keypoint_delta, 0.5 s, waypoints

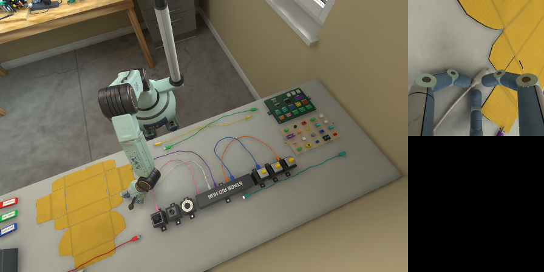R -409 1010 165, -58 80 -15, -61 -30 73, 20, tips 0 -18 132, 16 9 133, -16 10 133. Base. Camera 1019, -4 90 44, 100 4 0

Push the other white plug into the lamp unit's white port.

R500505501488495513509505488t500508500i492496500m508495500 B500500500
